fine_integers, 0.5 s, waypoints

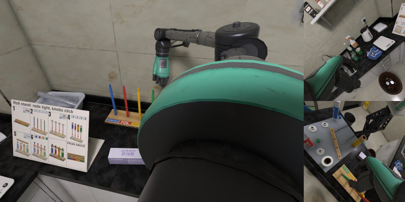R 285 -680 1116, 24 -32 -92, -43 81 -40, 11, tips 15 29 124, 15 65 126, 6 44 74, -10 40 66, -21 39 60. L 386 300 1253, -1 0 -100, -99 -14 1, 30, tips 15 -24 125, 24 -69 126, 6 -69 126, -10 -41 66, -21 -39 59. Base. Head -63 38. Camera 40 -77 1506, 35 -70 -62, -89 -45 0
28532,-68014,111624,-7270,28424,-5674,1084,1500,2857,12440,1517,6476,12564,595,4406,7434,-994,4034,6622,-2149,3917,5986,38575,30015,125278,23695,-20582,-129,3026,1468,-2409,12457,2424,-6944,12588,602,-6926,12557,-1026,-4055,6638,-2119,-3934,5928,0,0,0,-11007,6669

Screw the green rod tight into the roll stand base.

31906,-68463,110428,-8117,28622,-5335,1149,1460,2809,12494,1507,6516,12586,587,4404,7441,-999,4043,6535,-2130,3917,5998,38607,30036,125274,23697,-20582,-135,2980,1480,-2380,12455,2417,-6872,12589,600,-6930,12554,-1030,-4057,6652,-2156,-3935,5856,-8,0,1,-10998,6670
